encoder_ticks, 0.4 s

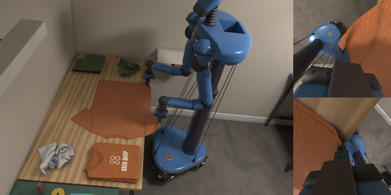R joints 8 -10 107 0 -97 37, 373 -256 37, 0 0 -100, -71 -71 0, 5. L joints 1 -28 123 0 -95 76, 261 218 48, 0 0 -100, 97 -23 0, 5. Torso joints 757. Base. Camera 461 1571 1479, -4 -75 -66, -99 -3 10
2138,1937,3266,2050,943,2471,5,2060,1727,3443,2049,973,2911,5,757,0,0,2048

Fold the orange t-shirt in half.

2135,1949,3282,2049,923,2473,7,2056,1745,3519,2047,926,2915,7,757,0,0,2048
